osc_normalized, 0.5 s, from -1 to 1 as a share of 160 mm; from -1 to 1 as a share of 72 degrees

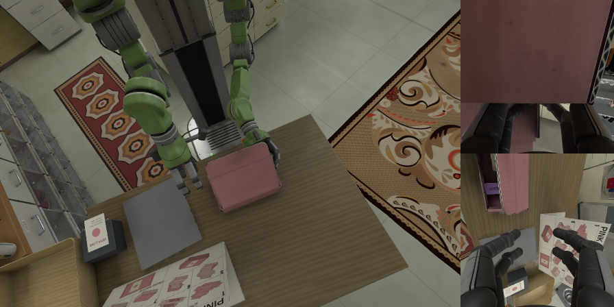R 605 -152 1166, 44 -2 -90, 90 4 44, 52, tips 18 -34 147, 18 34 146, -18 34 147, -18 -34 147. L 615 89 985, 99 6 -13, -7 100 -5, 0, tips 18 7 144, 18 -6 144, -18 -7 144, -18 6 144. Base. Camera 837 -42 1771, -39 2 -92, 37 92 -13

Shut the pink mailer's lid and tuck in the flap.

[0.097, 0.729, -0.026, 0.019, 0.051, -0.032, 0.12, 0.000, 0.000, 0.000, 0.000, 0.006, 0.000, 0.000, 0.006, 0.000, 0.000, -0.010, 0.000, 0.000, 0.001, 0.000, 0.000, 0.000, 0.000, 1.00, 0.000, 0.000, 0.000, 0.000, 0.000, 0.000, 0.000, 0.000, 0.000, 0.000, 0.000, 0.000, 0.000, 0.000, 0.000]
